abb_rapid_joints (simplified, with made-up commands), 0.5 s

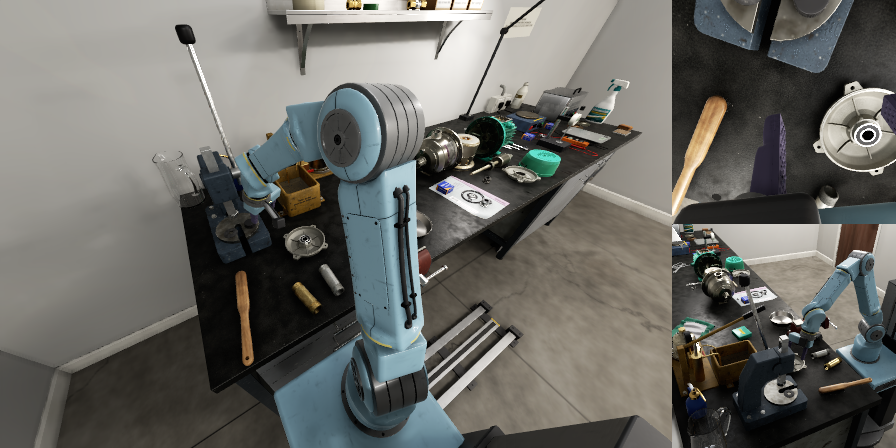R joints 17 18 30 110 -15 42 -28, 546 90 1069, 30 17 -94, 51 -86 0, 65. Torso joints 514. Camera 10 142 1506, 62 -38 -69, -52 -85 0
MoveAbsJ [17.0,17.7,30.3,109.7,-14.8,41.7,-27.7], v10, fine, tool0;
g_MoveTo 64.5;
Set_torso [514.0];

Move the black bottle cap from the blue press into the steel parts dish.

MoveAbsJ [12.5,28.0,27.0,107.0,-15.2,27.0,-20.9], v200, fine, tool0;
g_MoveTo 48.0;
